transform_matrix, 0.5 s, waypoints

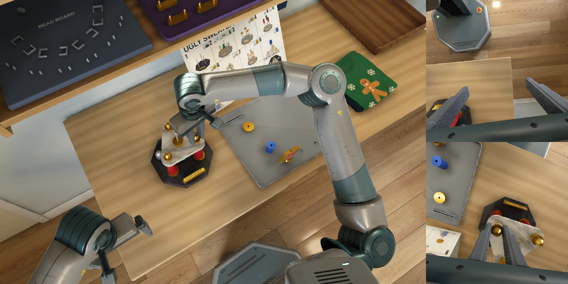R 591 -29 182, 0 0 -100, -15 99 0, 25. L 405 298 240, 0 0 -100, 0 100 0, 128. Base. Camera 204 151 1054, 36 -22 -91, -55 -84 -1
right matrix: -0.988 -0.153 0.003 0.591 -0.153 0.988 -0.003 -0.029 -0.003 -0.003 -1.000 0.182; gripper: 0.025
left matrix: -1.000 -0.001 -0.002 0.405 -0.001 1.000 0.000 0.298 0.002 0.000 -1.000 0.240; gripper: 0.128
base: 0.000 0.000 0.000

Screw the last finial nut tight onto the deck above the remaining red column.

right matrix: -0.988 -0.152 0.003 0.591 -0.152 0.988 -0.003 -0.032 -0.003 -0.003 -1.000 0.174; gripper: 0.000
